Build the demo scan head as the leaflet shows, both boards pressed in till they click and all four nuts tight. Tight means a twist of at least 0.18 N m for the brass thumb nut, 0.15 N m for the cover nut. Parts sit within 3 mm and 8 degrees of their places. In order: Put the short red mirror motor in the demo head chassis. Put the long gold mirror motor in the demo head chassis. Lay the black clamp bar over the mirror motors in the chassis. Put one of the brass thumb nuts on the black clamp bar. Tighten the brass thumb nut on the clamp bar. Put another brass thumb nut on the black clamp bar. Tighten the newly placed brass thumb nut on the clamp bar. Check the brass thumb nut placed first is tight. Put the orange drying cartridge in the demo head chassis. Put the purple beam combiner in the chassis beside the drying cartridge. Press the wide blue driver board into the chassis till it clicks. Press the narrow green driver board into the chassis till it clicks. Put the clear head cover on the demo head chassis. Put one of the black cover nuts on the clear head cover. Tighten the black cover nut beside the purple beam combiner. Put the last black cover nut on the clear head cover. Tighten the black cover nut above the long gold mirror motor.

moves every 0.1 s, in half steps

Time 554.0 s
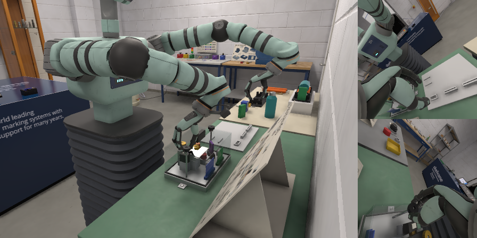C521 R506586408500600500401500486016t511526604i522555606m505553605e472515378 L581566479500600500598500479035t513485604i520437606m506437605e545500508

R500496496500608500500
R498496494500608500500t507526489i496482493
R498496494501606497500e446516446
R496496495501606497500e433528440
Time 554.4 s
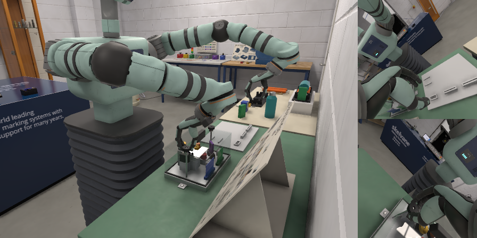C521 R506587407500600499422501562016t512526604i522555606m505553605e464517369 L582567479500600500598500479035t513485604i520437606m506437605e545500508

R493496494502608499500
R493496494502608499500
R492496495500608500500t508526488i495482493
R490496497500606500500e427478463
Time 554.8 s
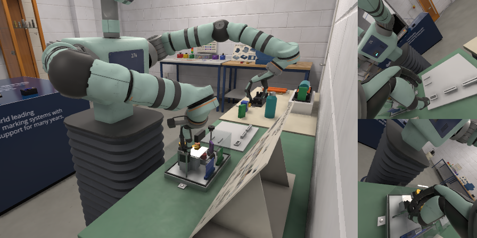C521 R506587407499600499492501600016t511525604i522554605m505552605e448519358 L582566479500600500598500479035t513485604i520437606m506437605e545500508

R490496497502606499500e437460474
R490496497501594497500
R489496500501576497500
R490496502502566499500
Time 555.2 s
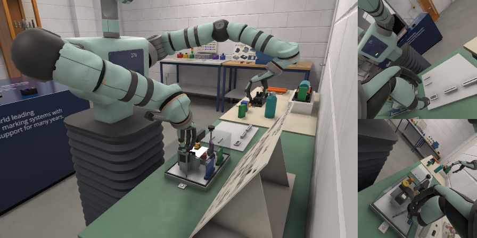C521 R506587406500600499558501581016t513525604i521555606m505552604e438508354 L582566479500600500598500479035t513485604i520437606m506437605e545500508

R490496502500560500500
R489496504501554502500t506526489m500489495e503468507
R488496509503550501500e479534484
R489496506500550500500e475562477 Le500506496
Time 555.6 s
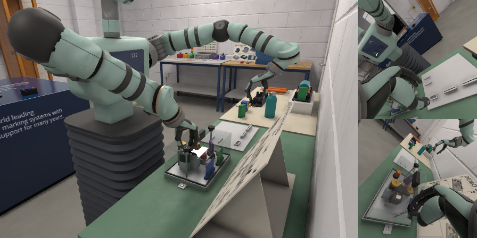C521 R506587406499600500586501550016t513525604i521555606m505553605e437504355 L582567479500600500598500479035t513485604i520437606m506437605e545500508

R489496506499554498500e481562484
R490498508500574500500e502556493
R493498509500594500500
R495496508499604498500i496479492
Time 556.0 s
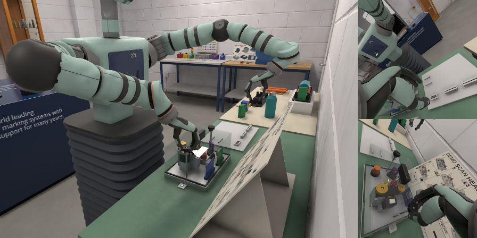C521 R505587406499600501600501497016t512526604i522556606m506554605e437515353 L581566479500600500598500479035t513485604i520437606m506437605e545500508

R496496508499608498500
R500498506500608500500e597502549
R500496506498602501500t512525489m499486494
R500494504496566500500
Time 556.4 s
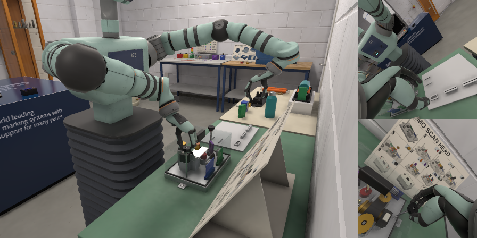C521 R505587407500600501568501426014t508526603i523554605m506553604e455516362 L581566479500600500598500478035t513485604i520437606m506437605e545500508

R501496504498524501500
Rt515526489i494481492m498489495
hold
hold
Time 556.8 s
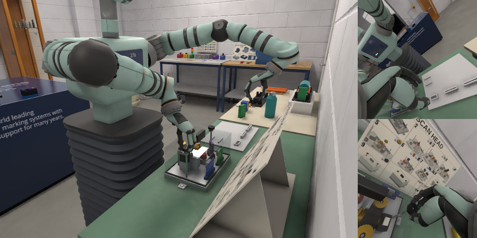C521 R505587406500600501560501420013t508526603i523553605m504551604e458515365 L581566479500600500598500479035t513485604i520437606m506437605e545500508

R502496506t510516495i496488496m500495498
Rt502503499i499498499m501501500
Rt500499500i500501500m501503501
Rt500499500i500501500m501503501
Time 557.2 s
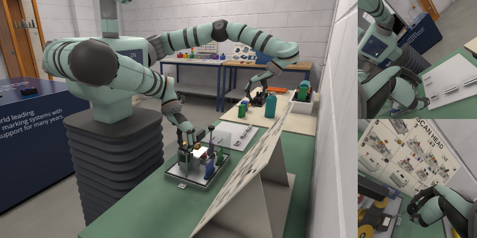C521 R505587407500600501560501420016t507525603i523555605m504552604e458515365 L581566479500600500598500479035t513485604i520437606m506437605e545500508

Rt501498500i500502500m501502500
Rt501498500i500502500m501502500
Rt503493500i500507500m501507500
Rt505491501i498507500m500510500
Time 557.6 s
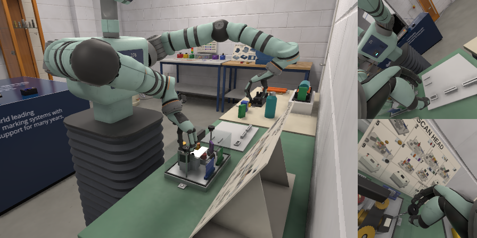C521 R506586407500600501560501420024t508521604i523558605m505557605e459515365 L581566479500600500598500479035t513485604i520437606m506437605e545500508

Rt505493501m500509500
Rt503497501i498502500m500503500
Rt501500500
Ri499500500m500498500
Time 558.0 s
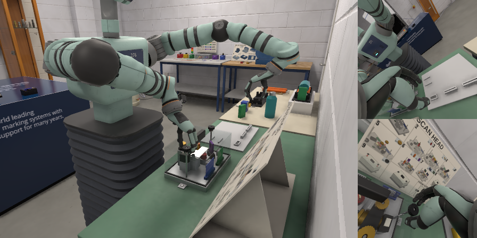C521 R506586407500600501560501420036t512515605i521563605m506564605e459515365 L581566479500600500598500479035t513485604i520437606m506437605e545500508

R496498501500486500500
R496498501500450500500
R496498500500418500500
R495496498501406497500e415510455
